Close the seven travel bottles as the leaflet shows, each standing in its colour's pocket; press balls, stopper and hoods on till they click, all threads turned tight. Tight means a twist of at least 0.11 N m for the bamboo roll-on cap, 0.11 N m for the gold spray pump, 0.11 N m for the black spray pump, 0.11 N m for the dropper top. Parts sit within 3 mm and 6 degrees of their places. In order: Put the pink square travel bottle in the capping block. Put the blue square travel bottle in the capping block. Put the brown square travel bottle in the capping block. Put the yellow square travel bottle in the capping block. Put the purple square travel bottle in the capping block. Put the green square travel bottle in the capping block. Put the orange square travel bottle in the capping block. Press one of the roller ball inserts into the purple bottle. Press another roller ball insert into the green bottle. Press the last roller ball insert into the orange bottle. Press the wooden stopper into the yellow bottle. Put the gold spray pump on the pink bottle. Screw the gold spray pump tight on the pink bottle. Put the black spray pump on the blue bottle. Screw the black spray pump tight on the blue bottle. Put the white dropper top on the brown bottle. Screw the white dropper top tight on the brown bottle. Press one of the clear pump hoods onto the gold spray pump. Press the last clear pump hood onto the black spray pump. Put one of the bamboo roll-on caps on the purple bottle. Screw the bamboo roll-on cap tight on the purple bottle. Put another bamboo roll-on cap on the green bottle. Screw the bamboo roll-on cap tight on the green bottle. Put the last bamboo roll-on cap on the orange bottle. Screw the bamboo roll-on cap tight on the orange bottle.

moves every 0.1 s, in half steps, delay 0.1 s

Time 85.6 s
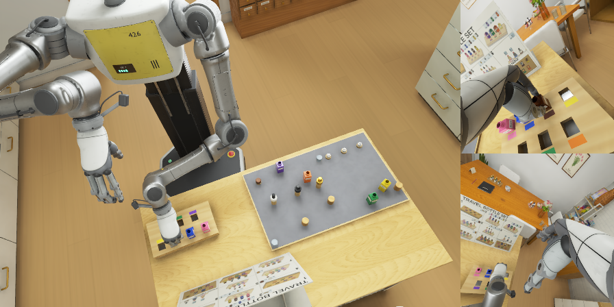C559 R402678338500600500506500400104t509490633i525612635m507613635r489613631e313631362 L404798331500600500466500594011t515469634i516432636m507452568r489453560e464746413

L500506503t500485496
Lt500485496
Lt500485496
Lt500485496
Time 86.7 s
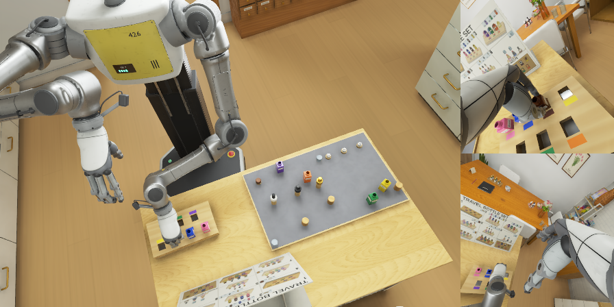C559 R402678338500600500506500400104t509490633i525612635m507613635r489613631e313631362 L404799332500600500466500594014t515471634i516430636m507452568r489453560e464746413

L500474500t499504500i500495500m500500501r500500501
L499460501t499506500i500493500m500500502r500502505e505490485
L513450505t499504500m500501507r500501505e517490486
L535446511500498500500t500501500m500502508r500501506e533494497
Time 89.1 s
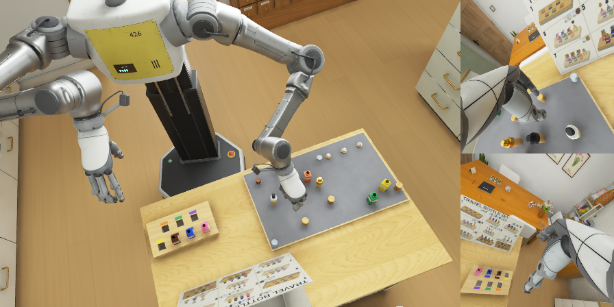C559 R402678338500600500506500400104t509490633i525612635m507613635r489613631e313631362 L516784357499600500448499585022t514476634i516422636m507453580r489457571e532717460

L615496529499494499500
L614496527499494499500
L612496529500494500500
L612496529500492500500
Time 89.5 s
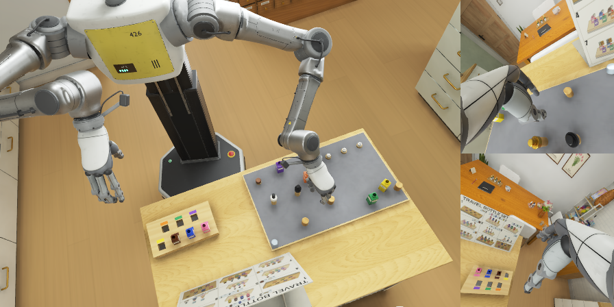C559 R402678338500600500506500400104t509490633i525612635m507613635r489613631e313631362 L539784362499600500444500583022t514476634i516422636m507453580r489457571e538707467

L615496529499492499500e517460509
L615496529499494499500
L614494530500494497500
L612494529500494497500
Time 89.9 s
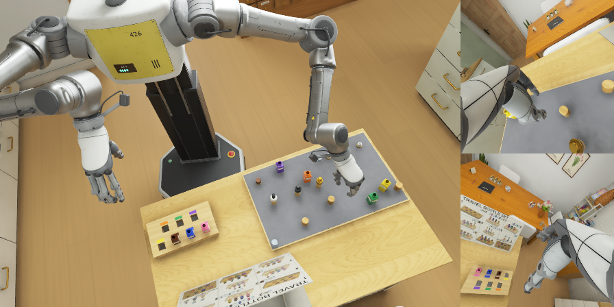C559 R402678338500600500506500400104t509490633i525612635m507613635r489613631e313631362 L564783368499600500440500580022t514476634i516422636m507453580r489457571e542698470

L612496529499492499500
L612496529500492500500
L607500529
L594504524500494497500
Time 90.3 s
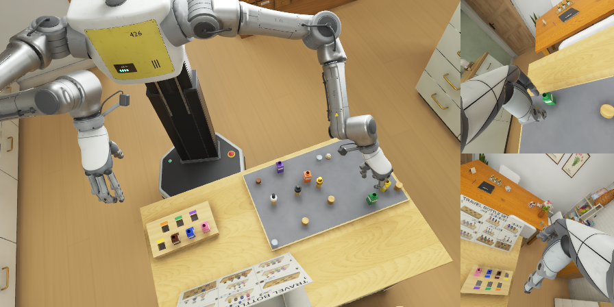C559 R402678338500600500506500400104t509490633i525612635m507613635r489613631e313631362 L588783373499600500436499577022t514476634i516422636m507453580r489457571e544693468

L576512519
L555518514500496497500
L535518511
L515518508
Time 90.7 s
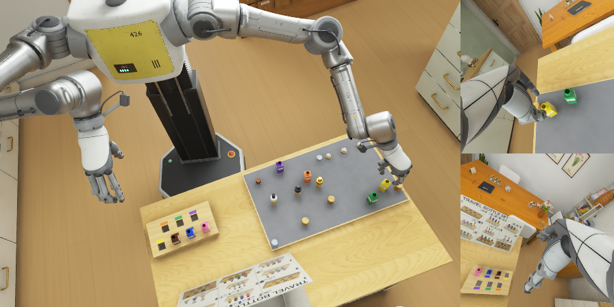C559 R402678338500600500506500400104t509490633i525612635m507613635r489613631e313631363 L603787377499600500434500575022t514476634i516422636m507453580r489457571e544692462

L503510503
hold
hold
L497498503
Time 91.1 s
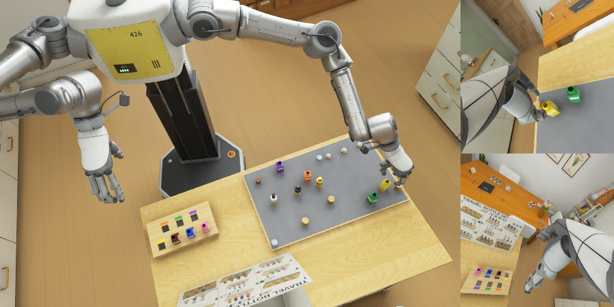C559 R402678338500600500506500400104t509490633i525612635m507613635r489613631e313631363 L604789377500600500434500575022t514476634i516422636m507453580r489457571e543695460

hold
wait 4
L493496504
hold
L494496503
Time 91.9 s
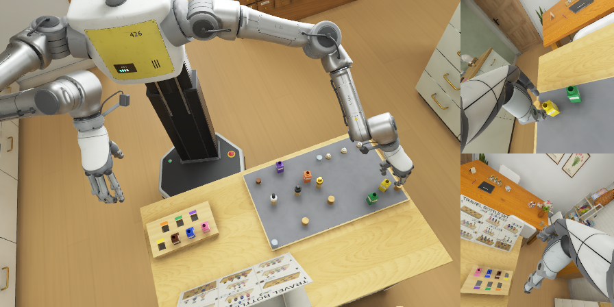C559 R402678338500600500506500400104t509490633i525612635m507613635r489613631e313631363 L604789377500600500434500575022t514476634i516422636m507453580r489457571e543695460

hold
hold
L496506501500498500500
L496516501
L496528501500498500500
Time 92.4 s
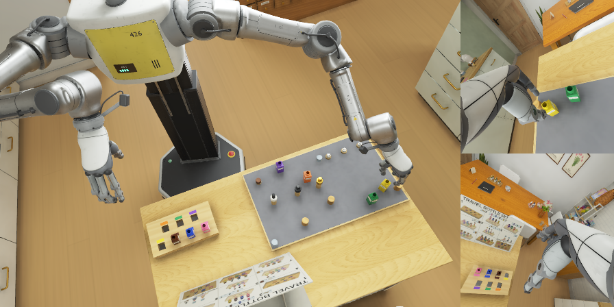C559 R402678338500600500506500400104t509490633i525612635m507613635r489613631e313631363 L604789377500600500434500575022t514476634i516422636m507453580r489457571e543695460

L499534501
L496534501
L496528501
L497518503
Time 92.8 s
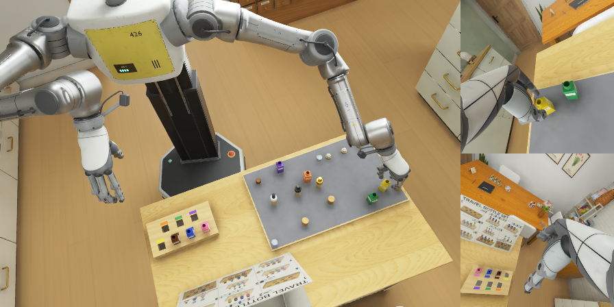C559 R402678338500600500506500400104t509490633i525612635m507613635r489613631e313631363 L604797377500600500433499574022t514476634i516422636m507453580r489457571e541701457

L497508503
L497502503
hold
hold
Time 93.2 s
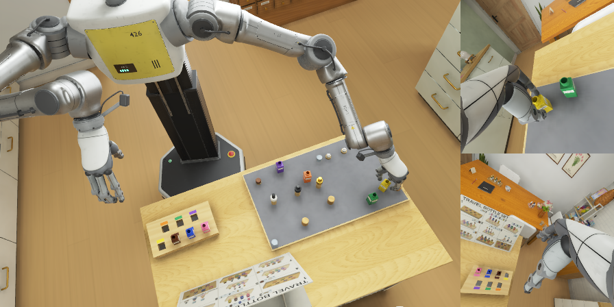C559 R402678338500600500506500400104t509490633i525612635m507613635r489613631e313631363 L603800377500600500433500574022t514476634i516422636m507453580r489457571e540704456

hold
Lt501496500i500506500
L496498504t501494500i500507500
Li500508499
Lt501495500i500508499
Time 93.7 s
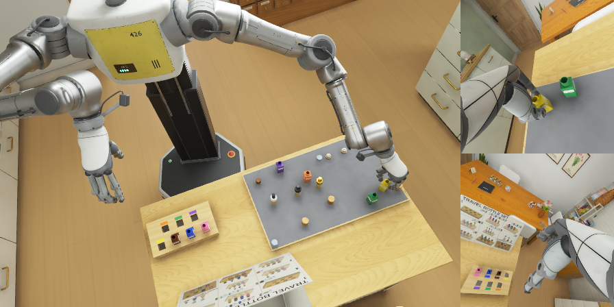C559 R402678338500600500506500400104t509490633i525612635m507613635r489613631e313631363 L603800377500600500433500574014t515471634i516428636m507453580r489457571e539704456

Lt501496500
Lt500497499i500503499
Lt500491497i501508497m500500498r500500498
L497498503t501486496i502513496m500500496r500500497
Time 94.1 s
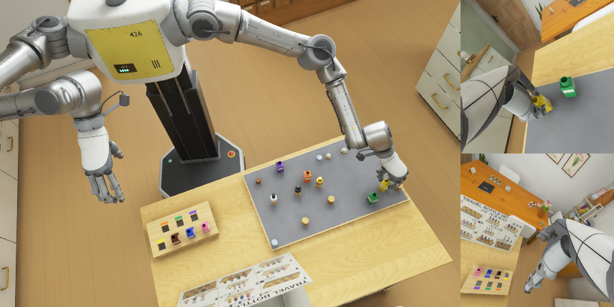C559 R402678338500600500506500400104t509490633i525612635m507613635r489613631e313631363 L603800377500600500433500574012t515470634i516431636m507453580r489457571e539704456

Lt501486496i502514496r500500497
L497494503t501486496m500500497r500500497
L497488503t501486496m500500497r500500497
L497480503t501486497m500500497r500500497
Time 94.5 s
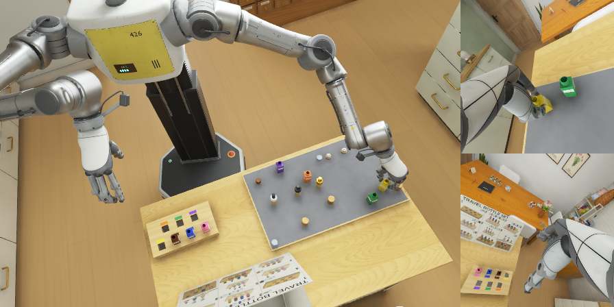C559 R402678338500600500506500400104t509490633i525612635m507613635r489613631e313631363 L604800377500600500433500574010t515469634i516432635m507453576r489457567e539704456

L493466501t501487497m500500497r500499497
L486452500t500486497m500500497r500499497e515466516
L472440496t501486496m500500497r500499497e518456527
L452436493499502501500t500486496m500500497
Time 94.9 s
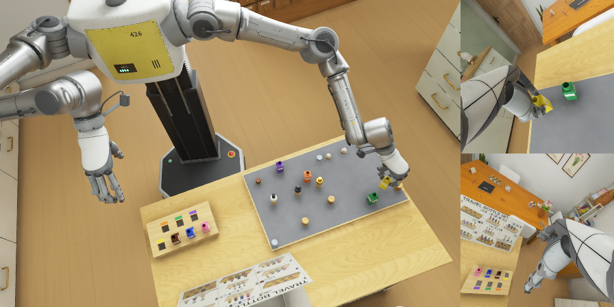C559 R402678338500600500506500400104t509490633i525612635m507613635r489613631e313631363 L602793377500600500433500574010t515469634i516432635m507453572r489456563e542700459

L424446486499504501500t500486496m500500497r500499498
L402458480500506500500t500487496m500499498
L388476477500506500500t500487496r500498499
L385486474500506503500t500486496m500499499
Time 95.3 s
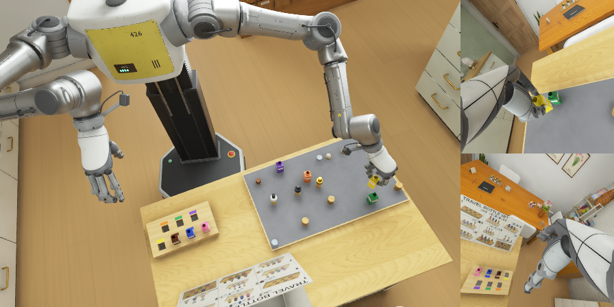C559 R402678338500600500505500400104t509490633i525612635m507613635r489613631e313631363 L586783373501600500435501576011t515469634i516432635m507452568r489454561e544693468

L382494474500506503500t500486497
L382496474500508503500t500487497
L383498475500508500500t500486496e490526490
L385496474500506500500t500486496
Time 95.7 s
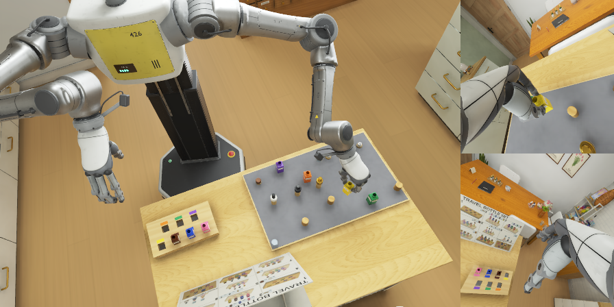C559 R402678338500600500505500400104t509490633i525612635m507613635r489613631e313631363 L563782368500600500438500579011t515469634i516432635m507451568r489453560e542697471

L383494472500506503500t500486496
L382494474500506503500t500487496
L386494475500508500500t500487496
L386496475500506500500t500487496e481542465
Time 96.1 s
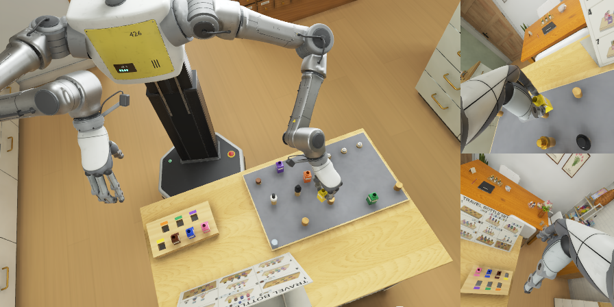C559 R402678338500600500506500400104t509490633i525612635m507613635r489613631e313631362 L539781362500600500442500581011t515469634i516432635m507451568r489453560e540704468

L385496474501506501500t500486496
L385496474501506501500t500486497
L383494475500508500500t500487497
L383494475500506500500t500487496
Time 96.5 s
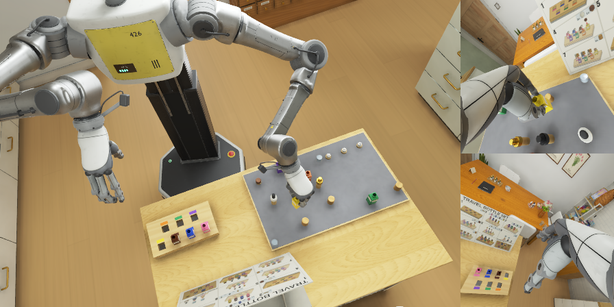C559 R402678338500600500506500400104t509490633i525612635m507613635r489613631e313631362 L516781356500600500445500584011t515469634i516432635m507451568r489453560e535713461

L386494475500506500500t500486496e462548445
L385496474501506501500t500486496e458546441
L385496474501506501500t500487496e452546441
L385494474500506503500t500487496e445546439
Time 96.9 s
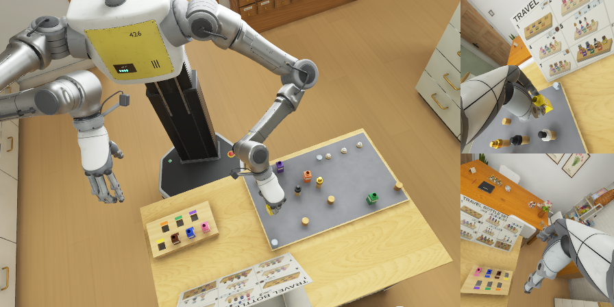C559 R402678338500600500505500400104t509490633i525612635m507613635r489613631e313631362 L492780351500600500449500586011t515469634i516432635m507451568r489453560e527724451

L385494474499508501500t500487496e442544439
L386494475500508500500t500487497e437540436
L383496475500506500500t500487497e433536434
L385496477500506500500t500487497e430532434
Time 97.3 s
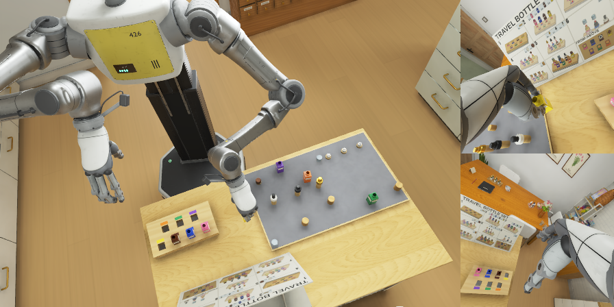C559 R402678338500600500505500400104t509490633i525612635m507613635r489613631e313631362 L469780345500600500453500588011t515469634i516432635m507451568r489453560e515733439

L386494475500506500500t500486496e426530435
L385494474500506500500t500486496e423526435
L385494474500506500500t500486496e418520437
L386496475500506500500t500486496e418514440
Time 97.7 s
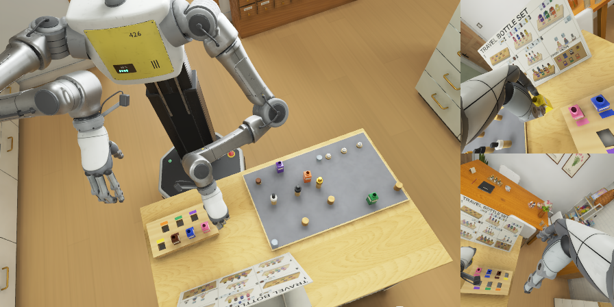C559 R402678338500600500505500400104t509490633i525612635m507613635r489613631e313631362 L445779340500600500457500590011t515469634i516432635m507451568r489453560e500739426

L386494475500506500500t500486496e415510442
L386494475499506501500t500486496e414506444
L386494475499506501500t500486496e412500448
L388496477500508500500t500487496e410496451
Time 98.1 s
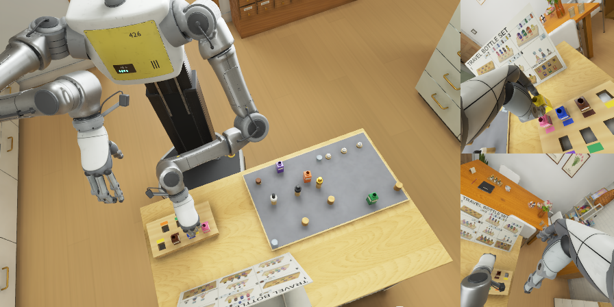C559 R402678338500600500505500400104t509490633i525612635m507613635r489613631e313631362 L422779334500600500460500592011t515469634i516432635m507451568r489453560e482742414

L388502477500508500500t500487496e408492455
L390510477499506501500t500486496e411490461
L404524480499504501500t499486497e420490471
L425538485499504501500t499486497e435494481
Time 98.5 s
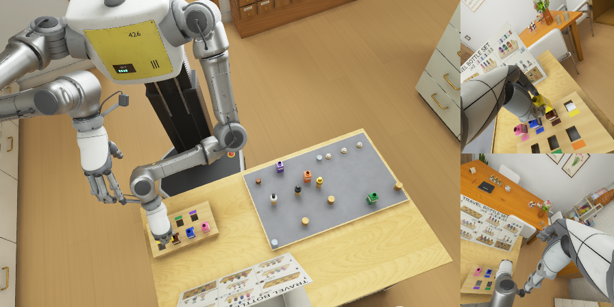C559 R402678338500600500505500400104t509490633i525612635m507613635r489613631e313631362 L399780329500600500465500594011t515469634i516432635m507451568r489453560e464741405

L455546493t499486496
L477542496t499486496
L492532500t499486496
L499522501t499487496
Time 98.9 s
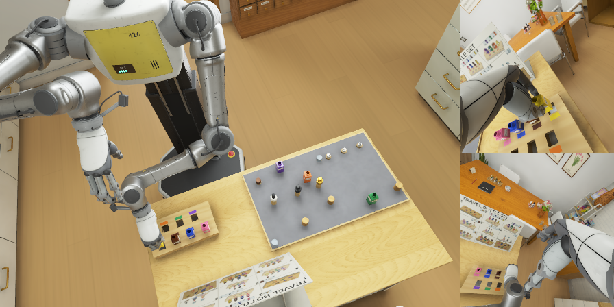C559 R402678338500600500506500400104t509490633i525612635m507613635r489613631e313631362 L390789327500600500466500594011t515469634i516432635m507451568r489453560e453740403

Lt499487496
Lt499486496
Lt499486496
L501498501t499486496
Lt499486496
Lt499486496
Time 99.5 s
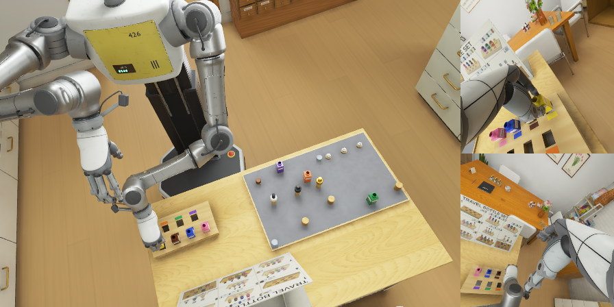C559 R402678338500600500506500400104t509490633i525612635m507613635r489613631e313631362 L389792327500600500466500594011t515469634i516432635m507451568r489453560e453741404

Lt499486496
Lt499486496
L503498503t499487496
L504498502t499487496
L504498502t499487496
Lt499486497i502514496
Lt499486497
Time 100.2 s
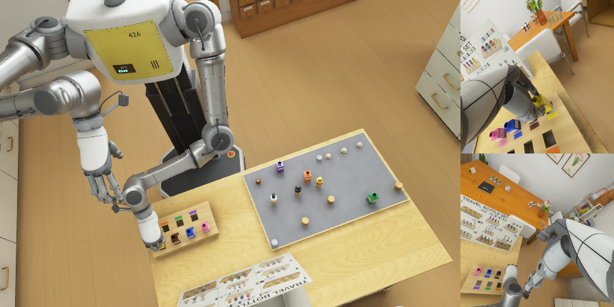C559 R402678338500600500506500400104t509490633i525612635m507613635r489613631e313631362 L390792327500600500466500594011t515469634i516432635m507451568r489453560e453741404

Lt499486497
L501500501t499486496
L500502500t499486496
L499504501t499486496
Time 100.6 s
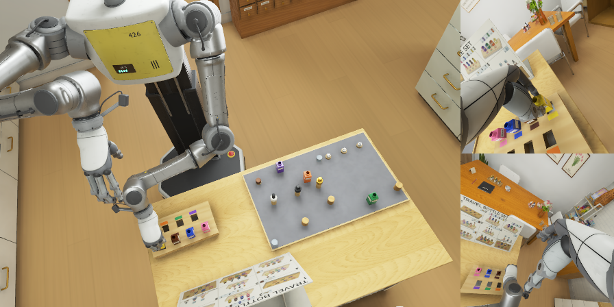C559 R402678338500600500506500400104t509490633i525612635m507613635r489613631e313631362 L390792327500600500466500594011t515469634i516432635m507451568r489453560e453741404

L500506503t499487496
L500508503t499487496
L501510501t499487496
L501510501t499486496
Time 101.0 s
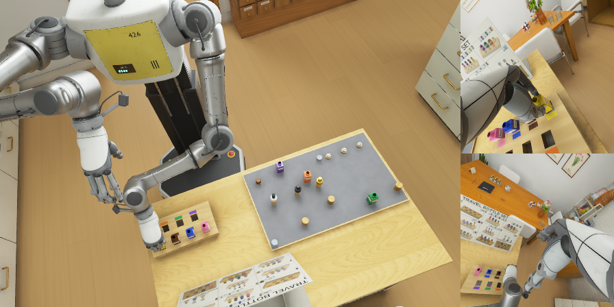C559 R402678338500600500506500400104t509490633i525612635m507613635r489613631e313631362 L390794327500600500466500594011t515469634i516432635m507451568r489453560e453741404

L500508503t499486496
L500508503t499486496
L500510503t499486496
L501510501t499486496
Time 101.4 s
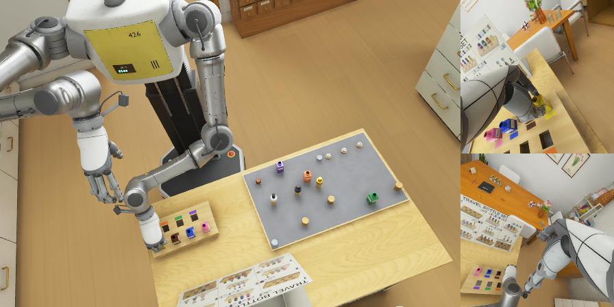C559 R402678338500600500506500400104t509490633i525612635m507613635r489613631e313631362 L390796326500600500466500594011t515469634i516432635m507451568r489453560e452741405

L500508503t499486496
L500508503t499486496
L500510503t499486496
L501508501t499486496
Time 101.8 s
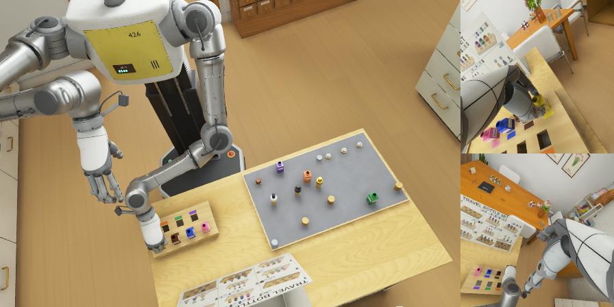C559 R402678338500600500506500400104t509490633i525612635m507613635r489613631e313631362 L390798327500600500466500594011t515469634i516432635m507451568r489453560e451742405

Lt499486496
Lt499487496
Lt499487496
Lt498487496
Lt499493499i501508498
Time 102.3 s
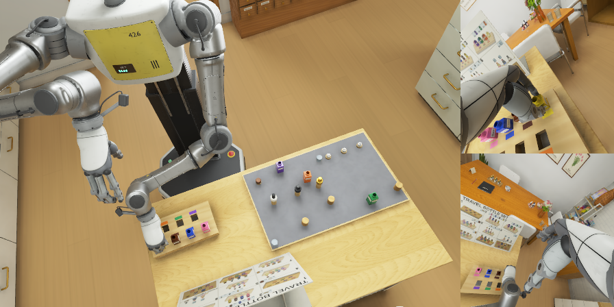C559 R402678338500600500506500400104t509490633i525612635m507613635r489613631e313631362 L390799326500600500466500594011t515469634i516432635m507451568r489453560e451742406

L500496503t500499500i500501500
Lt500501500i500499500
L501496501
L501492501i500499500
